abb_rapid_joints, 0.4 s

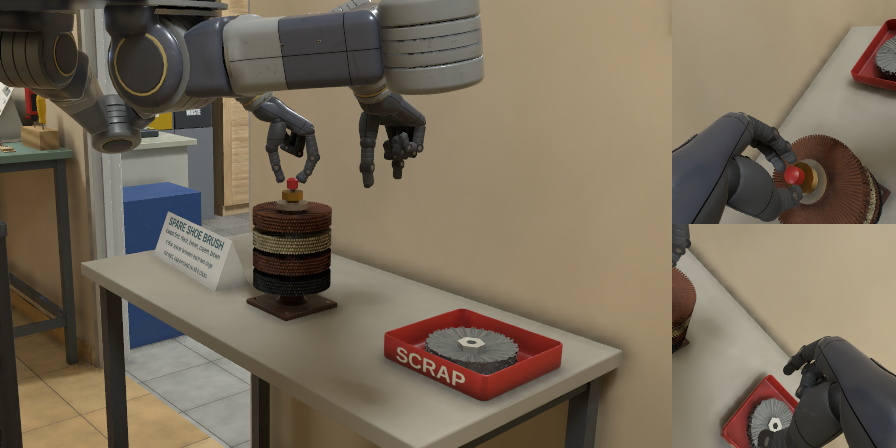R joints 63 96 -82 121 72 -67 49, 448 -174 282, 1 0 -100, 97 26 1, 45, tips 15 6 124, 15 88 126, 6 43 74, -10 40 66, -22 39 60. L joints 38 65 -70 113 48 -88 38, 468 77 242, 0 0 -100, -92 40 0, 22, tips 15 -27 125, 24 -64 126, 6 -63 126, -10 -42 57, -22 -41 52. Torso joints 605. Base. Camera -326 -976 473, 63 74 -23, 76 -64 2
T_ROB_R: MoveAbsJ [62.6,96.4,-82.4,120.9,71.9,-67.0,48.9], vmax, fine, tool0;
T_ROB_R: g_MoveTo 44.9;
T_ROB_R: Set_thumb [14.6,5.7,124.3];
T_ROB_R: Set_index [15.3,88.0,125.5];
T_ROB_R: Set_middle [6.2,43.1,74.1];
T_ROB_R: Set_ring [-10.1,40.1,65.9];
T_ROB_R: Set_little [-21.7,38.8,59.8];
T_ROB_L: MoveAbsJ [37.7,64.8,-70.5,113.3,47.7,-88.0,38.1], vmax, fine, tool0;
T_ROB_L: g_MoveTo 22.0;
T_ROB_L: Set_thumb [14.9,-26.7,124.8];
T_ROB_L: Set_index [24.4,-64.2,126.1];
T_ROB_L: Set_middle [6.4,-63.3,126.0];
T_ROB_L: Set_ring [-10.0,-42.2,56.7];
T_ROB_L: Set_little [-21.8,-41.1,51.8];
Set_torso [604.5];
Set_base [0.0,0.0,0.0];

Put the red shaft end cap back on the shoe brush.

T_ROB_R: g_MoveTo 45.5;
T_ROB_R: Set_thumb [14.7,4.6,124.8];
T_ROB_R: Set_middle [6.2,43.1,74.2];
T_ROB_R: Set_ring [-10.2,40.0,65.8];
T_ROB_R: Set_little [-21.4,38.8,59.9];
T_ROB_L: MoveAbsJ [37.3,65.3,-69.8,113.4,48.3,-88.6,38.2], vmax, fine, tool0;
T_ROB_L: g_MoveTo 21.7;
T_ROB_L: Set_thumb [14.9,-28.7,123.8];
T_ROB_L: Set_index [23.4,-65.2,125.1];
T_ROB_L: Set_middle [6.4,-65.4,125.1];
T_ROB_L: Set_ring [-10.0,-40.2,63.7];
T_ROB_L: Set_little [-20.8,-39.0,58.8];
Set_base [0.2,0.1,0.0];
